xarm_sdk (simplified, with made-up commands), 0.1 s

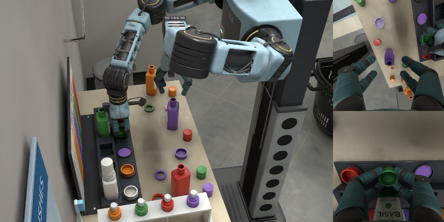R 483 53 835, 0 0 -100, -5 100 0, 19, tips 19 -18 130, 19 18 130, -19 18 130, -19 -18 131. L 299 53 1000, 0 0 -100, 96 -26 0, 54, tips 19 35 130, 19 -35 131, -19 -35 131, -19 35 131. Base. Camera 460 1059 1789, -10 -75 -66, -99 13 0
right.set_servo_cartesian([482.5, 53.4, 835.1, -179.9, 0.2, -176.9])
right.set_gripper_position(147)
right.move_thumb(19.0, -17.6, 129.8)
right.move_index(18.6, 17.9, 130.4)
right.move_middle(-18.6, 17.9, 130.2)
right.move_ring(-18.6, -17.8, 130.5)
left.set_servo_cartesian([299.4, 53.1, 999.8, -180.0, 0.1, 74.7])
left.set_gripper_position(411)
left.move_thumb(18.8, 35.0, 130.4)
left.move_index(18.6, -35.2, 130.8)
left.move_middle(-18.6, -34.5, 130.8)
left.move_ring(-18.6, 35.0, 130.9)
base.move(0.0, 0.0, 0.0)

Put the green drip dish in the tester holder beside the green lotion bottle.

right.set_servo_cartesian([483.3, 52.1, 832.4, -179.9, 0.2, -176.9])
right.set_gripper_position(35)
right.move_thumb(18.0, -12.6, 128.8)
right.move_index(18.6, 5.7, 126.1)
right.move_middle(-18.6, 6.3, 125.9)
right.move_ring(-18.6, -5.4, 126.3)
left.set_servo_cartesian([299.4, 53.0, 999.8, -180.0, 0.1, 74.7])
left.set_gripper_position(414)
left.move_thumb(18.8, 35.2, 130.4)
left.move_index(18.6, -35.5, 130.8)
left.move_middle(-18.6, -34.6, 130.8)
left.move_ring(-18.6, 35.4, 131.0)
